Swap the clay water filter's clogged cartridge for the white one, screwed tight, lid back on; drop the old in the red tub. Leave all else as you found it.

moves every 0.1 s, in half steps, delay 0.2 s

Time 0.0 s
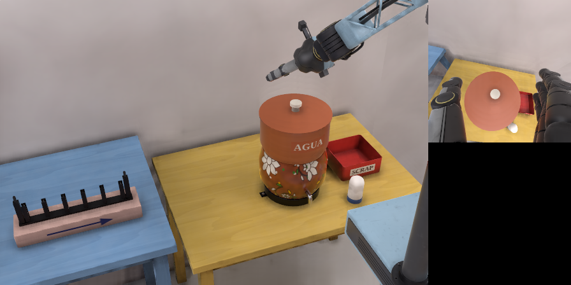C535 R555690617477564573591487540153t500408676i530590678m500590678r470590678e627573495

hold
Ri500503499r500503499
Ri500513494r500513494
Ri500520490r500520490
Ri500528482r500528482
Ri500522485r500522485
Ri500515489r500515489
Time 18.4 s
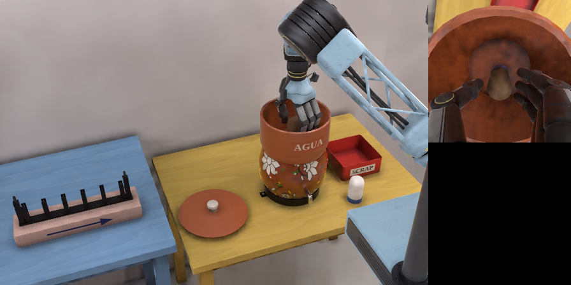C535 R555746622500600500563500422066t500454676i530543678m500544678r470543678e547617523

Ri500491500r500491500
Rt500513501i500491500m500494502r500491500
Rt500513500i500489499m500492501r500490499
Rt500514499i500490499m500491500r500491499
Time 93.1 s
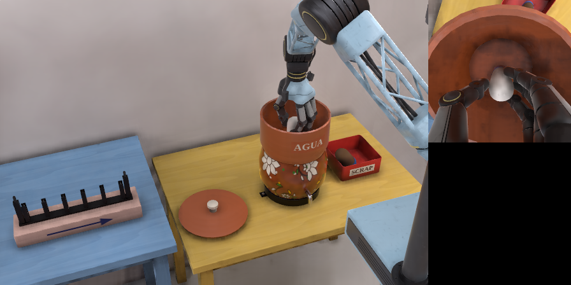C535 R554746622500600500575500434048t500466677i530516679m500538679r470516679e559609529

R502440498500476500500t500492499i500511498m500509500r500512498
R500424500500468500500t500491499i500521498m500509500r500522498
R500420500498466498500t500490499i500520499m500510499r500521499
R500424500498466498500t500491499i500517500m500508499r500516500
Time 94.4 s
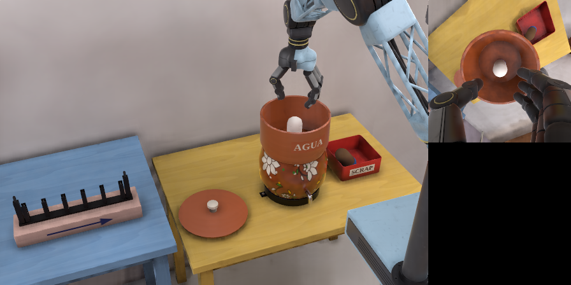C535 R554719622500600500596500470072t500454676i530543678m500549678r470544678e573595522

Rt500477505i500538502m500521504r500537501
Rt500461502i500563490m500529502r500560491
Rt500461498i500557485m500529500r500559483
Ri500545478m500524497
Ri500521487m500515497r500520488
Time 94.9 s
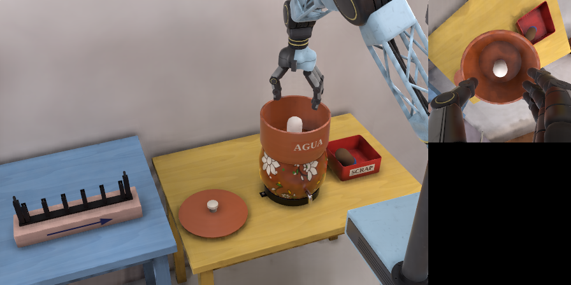C535 R554719622500600500595500470120t500428681i530590678m500571681r470589677e573595522

Rt500494498i500514489r500513490
hold
R494500496500498500500t500501499m500499499
R467500484504490504500t500505500m500495500
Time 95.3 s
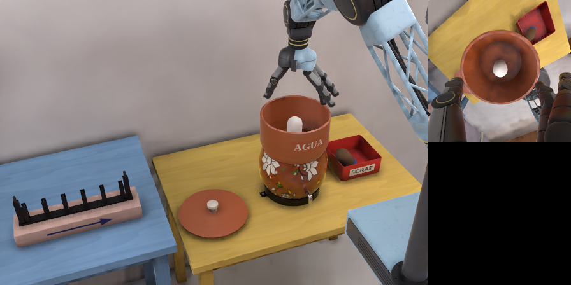C535 R554719622500600500595500470153t500409677i530621660m500589679r470618662e573595522

R436498469507482509500t500508500m500492500r500501499
R413496458509474511500t500510499m500490500
R401496453511470511500t500510499m500490499
R397498452511470511500t500509499m500489499e499490462
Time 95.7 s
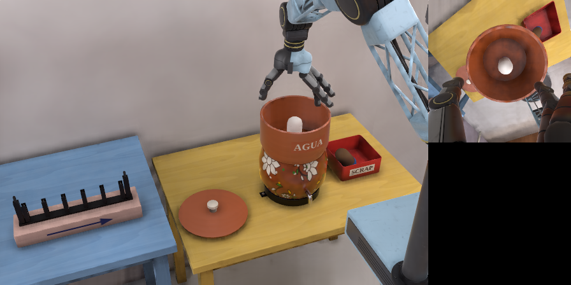C535 R548719619497600502597503477149t500413677i530624657m500585678r470624657e574594519

R395498450511470511500t500507500m500489500
R397498450513470509500t500506500m500489500
R397500452515470509500t500506500m500489500
R399504453515470511500t500507500m500489500
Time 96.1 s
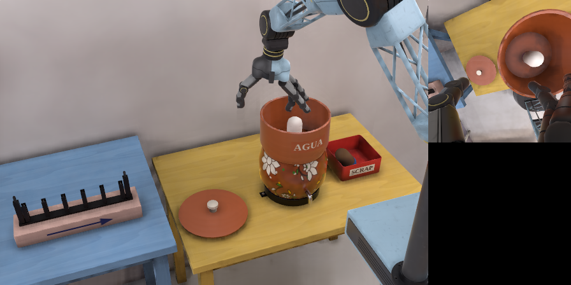C535 R527718609489599508599511498125t500424676i530624657m500571678r470625657e574592511

R399512451515468511500t500508499m500489500
R405530453519466511500t500508499m500488500
R413550456523464512500t500509499m500488500
R431574461523464510500t500509500m500488500
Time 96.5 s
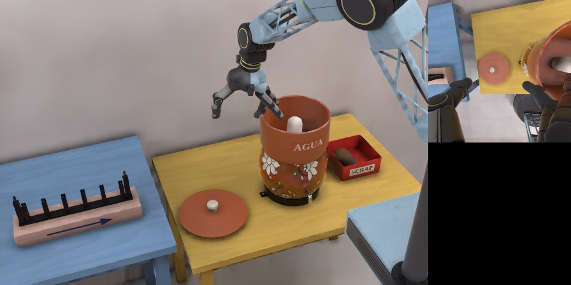C535 R503720598479596516595517525102t500432676i530625657m500557678r470625657e572591505

R450588470523466510500t500509500m500488500
R473586482519474509500t500510500m500495500
R489574489516480507500t500510500m500495500e497514548
R498566494514484505500t500510500m500497500e502514556
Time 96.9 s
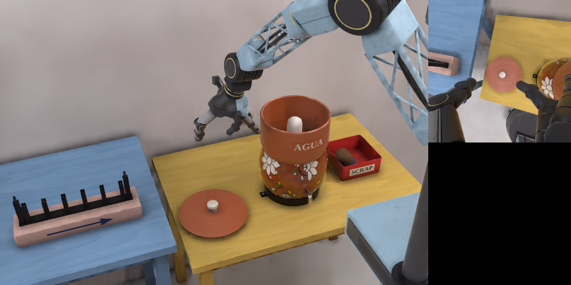C535 R490733591469592524586517548081t500440676i530625657m500544678r470625657e569594508

R498564494512486505500t500510500e509516569
R502560498510488505500t500511500m500498500
R504558498510490505500t500503500i500499501m500494499r500499501
R504558496510490503500t500509499i500496504m500483497r500494505
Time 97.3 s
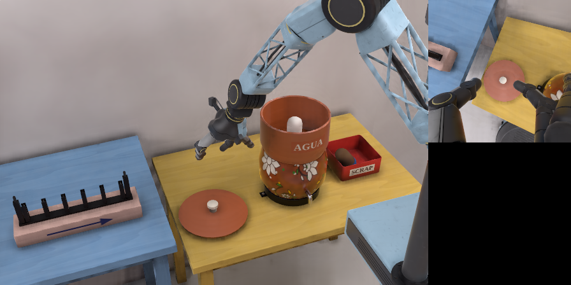C535 R487747589462588529578514560066t500451676i530625657m500540678r470625657e568597518

R504570496512486503500t500501500i500501500m500500501r500500499e511538593
R502592496516482505500t500503500i500501500m500501500r500501499e502558608
R500606494518480505500m500509502
R500604494520480505500m500505500
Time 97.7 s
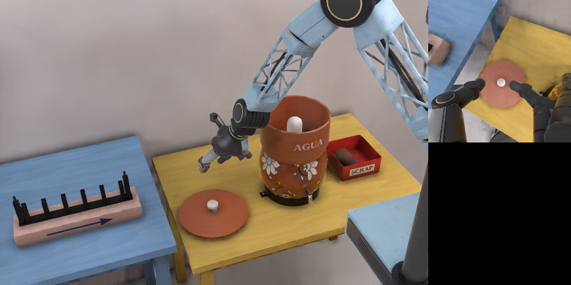C535 R488762588458585533572509569050t500458675i530624658m500532677r470622659e569606540

R501588492518482505500i500500499
R502574494514486505500i500502498
R502550496510492505500i500503497
R502524498i500505496
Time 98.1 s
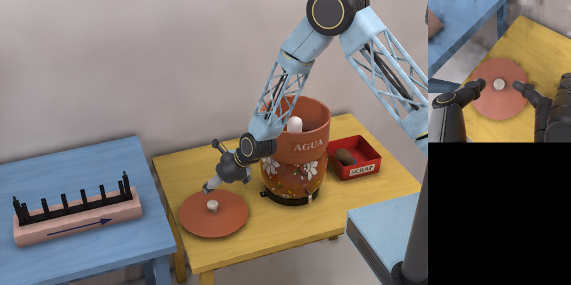C535 R487781587450579537561502579056t500459676i530622659m500538678r470625657e564621555

hold
R502500500500500500500i500503497
Ri500500499
R500510502i500499500
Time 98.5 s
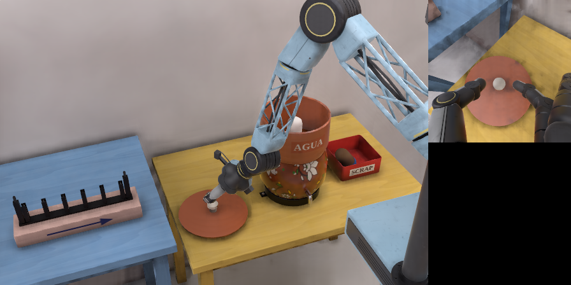C535 R488786587448577538560500580056t500459676i530625657m500538678r470624657e563624557

R498526504
R494544506
R492554505i500500501
R494554506
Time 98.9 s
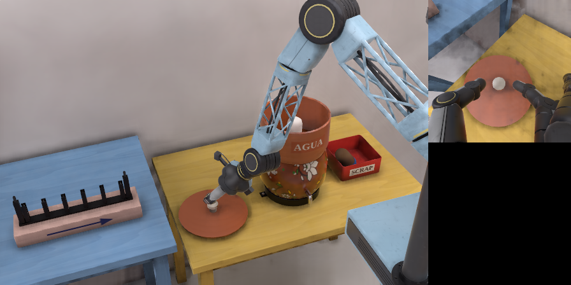C535 R487789587449577538560500580056t500459676i530624657m500539678r470625657e561629559

R496550506i500500501
R496542506
R496536504
R496524502
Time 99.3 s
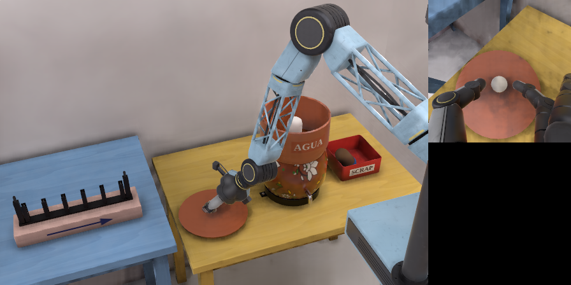C535 R486800588449577538560500580056t500459676i530625657m500539678r470625657e558638564

Ri500501499
R500500500
hold
Ri500502498
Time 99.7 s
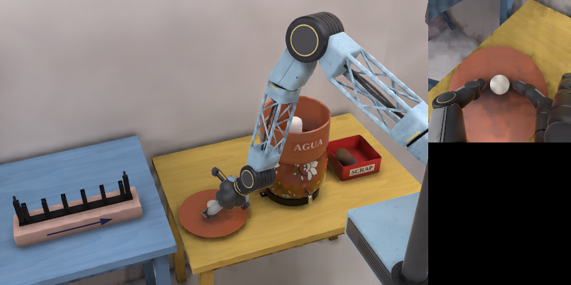C535 R485804589449577538560500580056t500459676i530623658m500539678r470625657e557641565

Rt500503500i500502498m500497500
Rt500507500m500493500
Rt500510500m500490500
Rt500512500m500489500
Rt500511500m500488500
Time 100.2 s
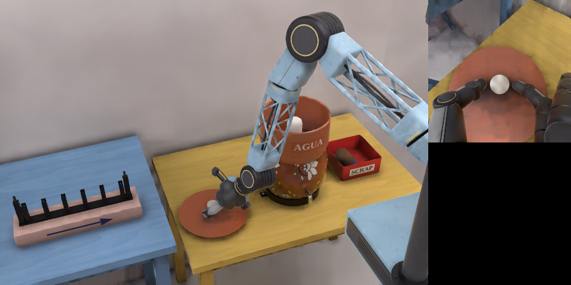C535 R485804589449577538560500580052t500461676i530623659m500536678r470625657e557641565

Rt500511500m500490500
Rt500505499i500501499m500492498r500498502
Rt500512495i500498502m500480492r500493506
Rt500520492i500494505m500469485
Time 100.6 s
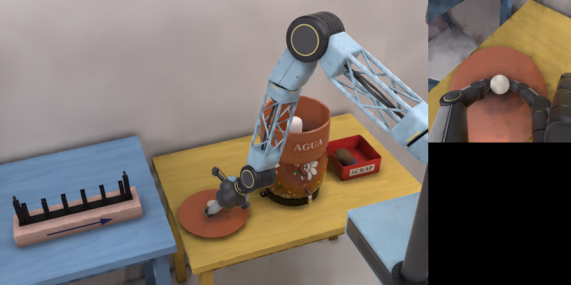C535 R485804589448577538560500580031t500471676i530622659m500526679r470624657e557641565

Rt500520492i500492507m500469486r500492506
Rt500522492i500491507m500468486r500492506
Ri500493505r500492506
Ri500495504r500492505
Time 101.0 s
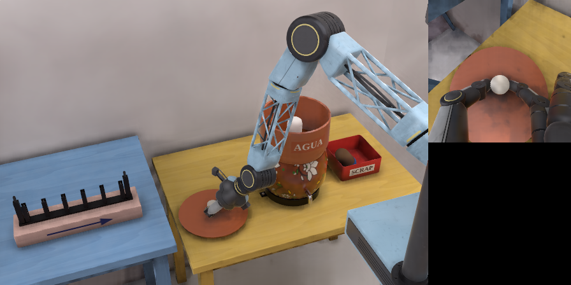C535 R485804589448577538560501580028t500473675i530615665m500523677r470617664e558642566

Rr500492505
Ri500497502r500492505
R502482500502502498500r500492505
R502450500502506498500e497450460
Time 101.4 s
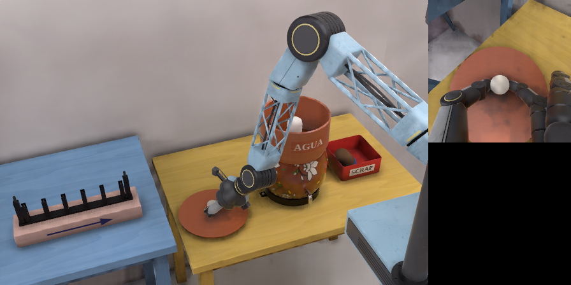C535 R485804589448577538560501580027t500473675i530610669m500523677r470610668e558642566

R498410500502510500500r500492505e506418440
R498376496502512500500r500492505e515398425
R500370498502514500500e520396415
R500370498500514500500e523400407
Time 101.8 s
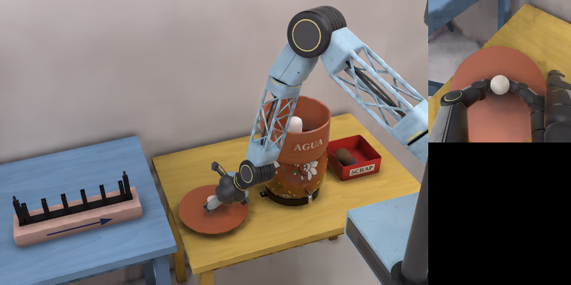C535 R485794589450577540563500577027t500473675i530605672m500523678r470606671e559629557

R498374498500514500500r500495503
R498372498502514500500
R498378498502514500500
R498384500502512500500
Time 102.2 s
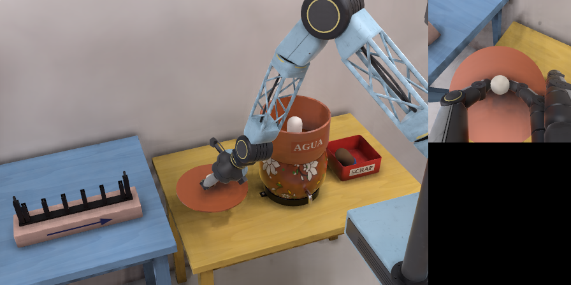C535 R485769589455577544570500571028t500473675i530605672m500524678r470606671e564609539

R498392500502512500500e521444407
R500402502502512500500e524456423
R502412500500512500500e525464436
R506420502500510500500e519470431
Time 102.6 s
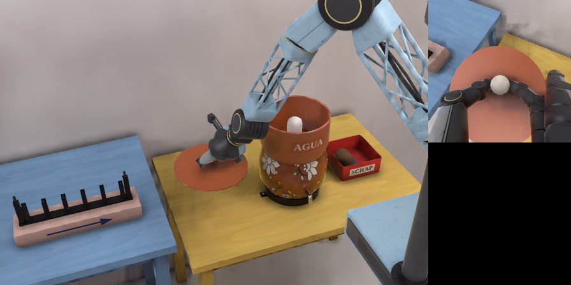C535 R485751589458577548576500566027t500473675i530605672m500524678r470606671e568599525

R512422505502510502500e515474431
R518428505502512502500e525476454
R523432510502514500500e543474487
R535434515502516500500e558472504
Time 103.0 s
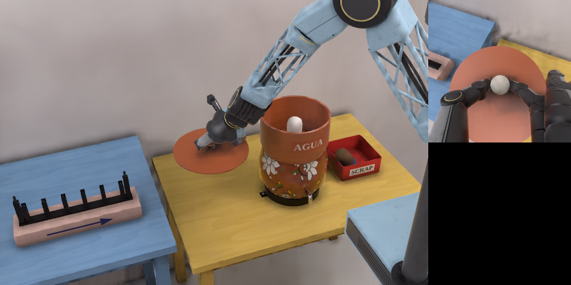C535 R487734589462577551581501559027t500473675i530605672m500524678r470606671e574591509

R558432524502522500500
R580436532500526500500
R595452539500528500500
R601470543500528500500
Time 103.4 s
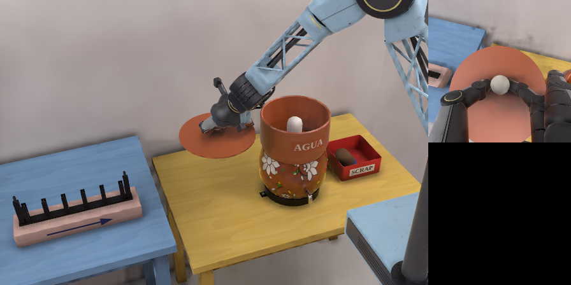C535 R496722594470577556588500547027t500473675i530605672m500524678r470606671e587585510

R603486544500526500500
R603492544500526500500
R605494544500526498500
R605494544500526498500
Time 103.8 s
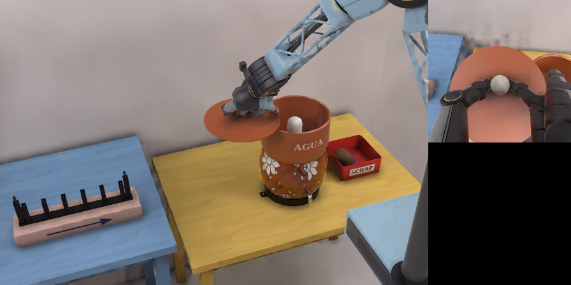C535 R514717602479577560595501532027t500473675i530605672m500524678r470606671e593582509

R605494544502526498500e516496501
R603494544502526500500e512498499
R593494539500524500500e514498505
R584500534500522500500e511500511
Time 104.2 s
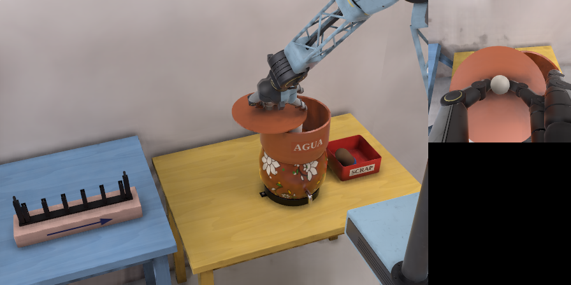C535 R536717612491577563599500514027t500473675i530605672m500524678r470606671e598581510

R562510525500516500500e501506514
R537520513500510498500
R514520503
R504514498
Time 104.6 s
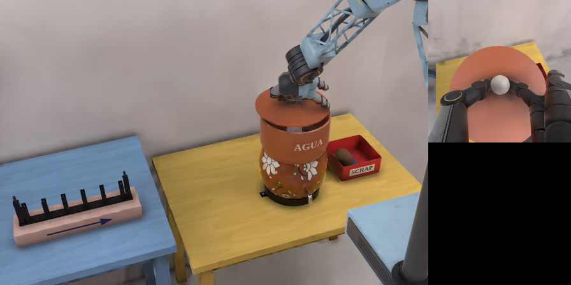C535 R554720620501577564600501498027t500473675i530605672m500524678r470606671e599581513

hold
R500498496
Rt500520493m500467485r500496502
hold
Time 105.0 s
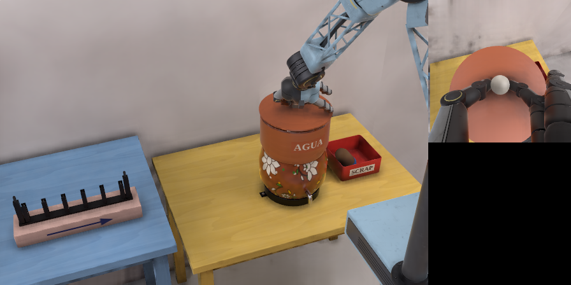C535 R554723620502577564600500497027t500473675i530605672m500524678r470606671e597582514

R500496498
R502502498r500495503
R502508498
R502510498
R500508498
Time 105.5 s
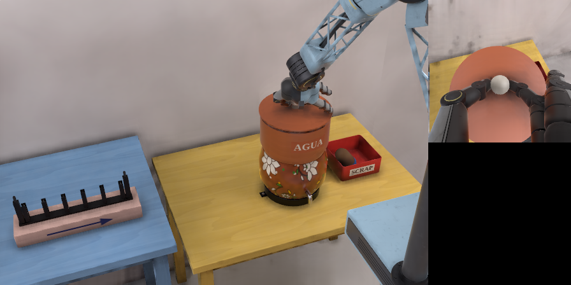C535 R555724620502577564600500497027t500473675i530605672m500523678r470606671e596583515

R500508498
R502506496
R502502496
hold
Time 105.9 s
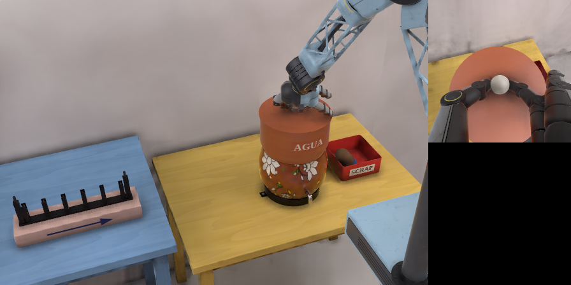C535 R554727620502577564600499497027t500473675i530605672m500523678r470606671e594584516

hold
Rt500485500i500501500m500508500r500500501
hold
Rt500485500m500507499
Rt500484500m500507500
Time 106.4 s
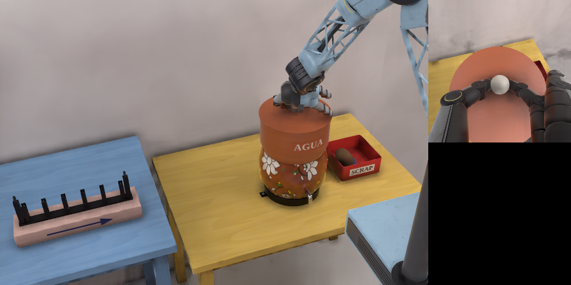C535 R555727620502577564600499497032t500470675i530605672m500525678r470606671e594584516

R502508500t500493500m500509500
Rt500498500m500510501
Rt500502500m500508500
Rm500505500
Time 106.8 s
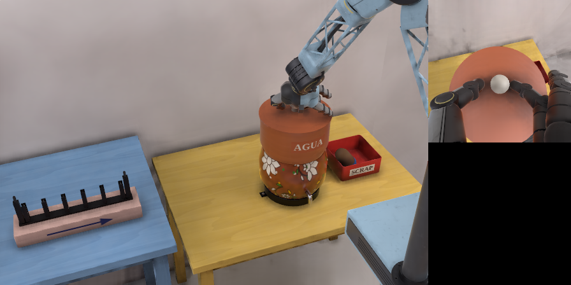C535 R554727620503577564600499498057t500454675i530606672m500535678r470606671e593584516

Rt500503500
Rt500504500
Rt500505500
Rt500506500
R502502498t500504500i500499501r500500499
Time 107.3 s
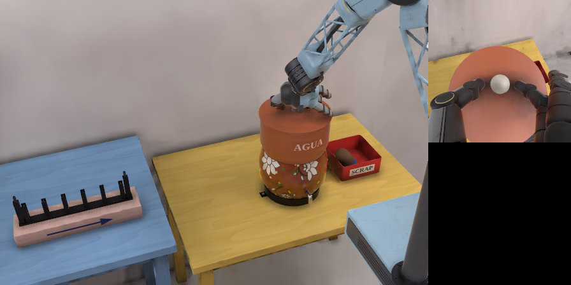C535 R554727620503577564600498498061t500457675i530606672m500541678r470606671e593584516

R502480494t500499500i500500501r500499500
R501454490t500497500r500501500
R501432484t500495500i500504497m500502500r500505497
R501424482t500492500i500506496m500505500r500511492
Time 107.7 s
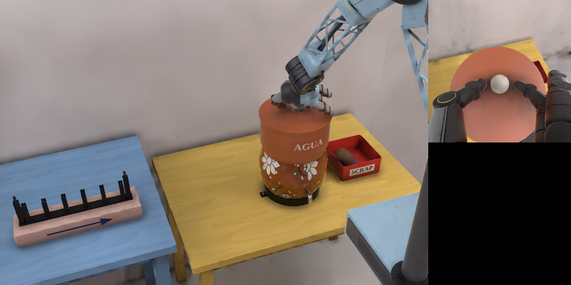C535 R555723619502577564600499498059t500459675i530606672m500541678r470606671e597582513

R499428484t500490500i500514489m500509500r500511492
R499436486t500488500i500513490m500511500r500512491
R499446490t500489500i500509493m500510500r500509493
R499456492r500506495
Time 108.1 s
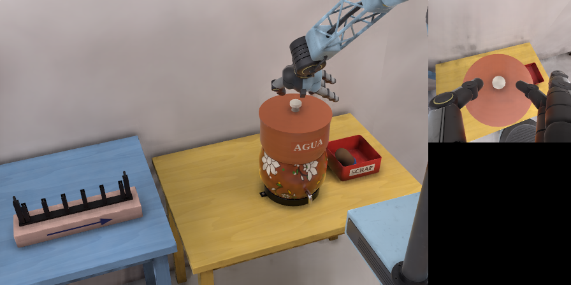C535 R555708616502577564600500498076t500450676i530612667m500549678r470618662e609577506

R500476494
R500492498i500506496r500502498
hold
Ri500505496
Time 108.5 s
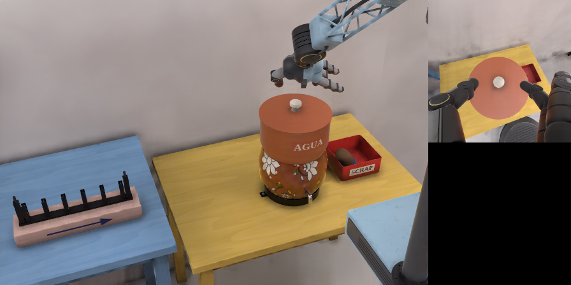C535 R555702615502577564600500497089t500443676i530616665m500555678r470624658e613576503

Ri500507494r500502498
Rr500503497
hold
Ri500503498
hold
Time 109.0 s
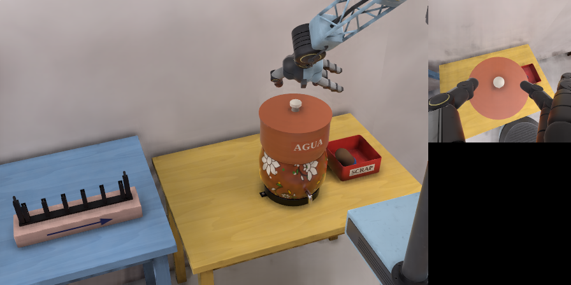C535 R555702615502577564600500497089t500443676i530623659m500555678r470622659e613576503

Ri500502498
hold
Rr500504496
hold
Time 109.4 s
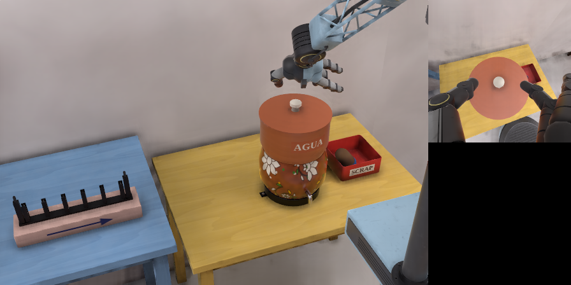C535 R555702615502577564600500497089t500443676i530625657m500555678r470622659e613576503

hold
hold
hold
hold
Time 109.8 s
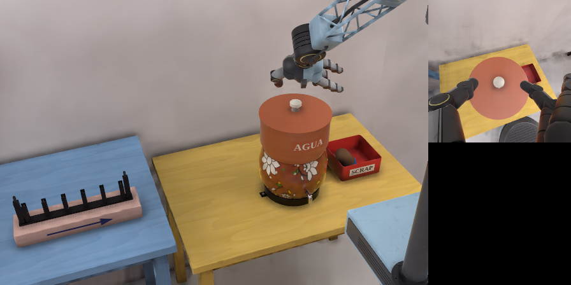C535 R555702615502577564600500497089t500443676i530625657m500555678r470622659e613576503

done
